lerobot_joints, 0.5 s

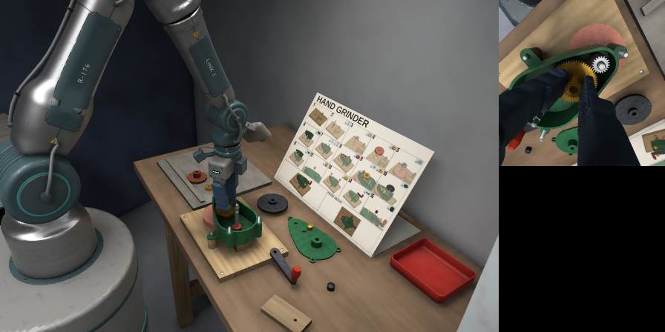R joints 14 28 128 0 23 62, 436 -98 103, 0 0 -100, 97 25 0, 20. Torso joints 257. Base. Camera -213 -674 759, 66 52 -54, 62 -78 1
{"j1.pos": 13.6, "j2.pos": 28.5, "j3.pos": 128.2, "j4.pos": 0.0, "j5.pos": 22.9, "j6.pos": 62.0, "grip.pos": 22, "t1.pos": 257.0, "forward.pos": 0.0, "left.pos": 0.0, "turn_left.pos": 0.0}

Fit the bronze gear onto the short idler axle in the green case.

{"j1.pos": 13.3, "j2.pos": 30.6, "j3.pos": 128.3, "j4.pos": -0.3, "j5.pos": 20.7, "j6.pos": 62.6, "grip.pos": 11, "t1.pos": 257.0, "forward.pos": 0.1, "left.pos": -0.2, "turn_left.pos": 0.0}
